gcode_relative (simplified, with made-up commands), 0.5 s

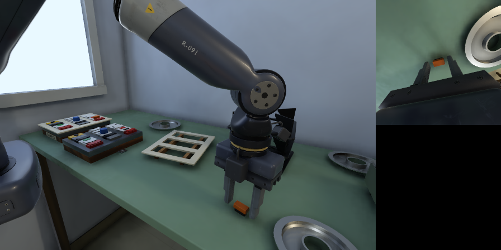R 471 -380 823, 0 0 -100, 5 -100 0, 46. Base. Camera 198 -523 1085, 63 71 -32, 75 -66 1

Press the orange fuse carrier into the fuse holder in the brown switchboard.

G91 G1 X0.5 Y-0.4 Z0.0 A0.0 B0.0 C0.0 S14.5
